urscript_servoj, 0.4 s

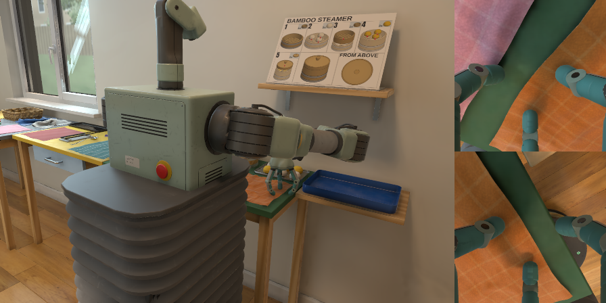R joints 78 28 -86 102 -141 115 4, 485 -122 23, 1 -7 -100, -86 -51 3, 57, tips 0 -37 147, 32 18 146, -32 18 146. L joints 90 28 -105 102 -122 95 17, 484 125 21, 0 6 -100, 87 -49 -3, 57, tips 0 37 146, 32 -18 147, -32 -18 147. Torso joints 290. Base. Camera -543 -534 484, 81 52 -28, 55 -84 3
servoj([1.3582, 0.4925, -1.5020, 1.7720, -2.4572, 2.0077, 0.0715]) # right
rq_move(152) # right
set_thumb([0.000, -0.037, 0.147]) # right
set_index([0.032, 0.018, 0.146]) # right
set_middle([-0.032, 0.018, 0.146]) # right
servoj([1.5774, 0.4826, -1.8265, 1.7721, -2.1358, 1.6557, 0.2924]) # left
rq_move(152) # left
set_thumb([0.000, 0.037, 0.146]) # left
set_index([0.032, -0.018, 0.147]) # left
set_middle([-0.032, -0.018, 0.147]) # left
set_torso([0.290])
set_base([0.000, 0.000, 0.0000])

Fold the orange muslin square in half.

servoj([1.3458, 0.4902, -1.5056, 1.7648, -2.4636, 1.9962, 0.0735]) # right
rq_move(151) # right
set_thumb([0.000, -0.038, 0.146]) # right
set_index([0.032, 0.019, 0.146]) # right
set_middle([-0.032, 0.019, 0.146]) # right
servoj([1.5676, 0.4810, -1.8292, 1.7703, -2.1426, 1.6485, 0.2974]) # left
rq_move(151) # left
set_index([0.032, -0.019, 0.147]) # left
set_middle([-0.032, -0.019, 0.147]) # left
set_base([0.000, 0.000, -0.0004])
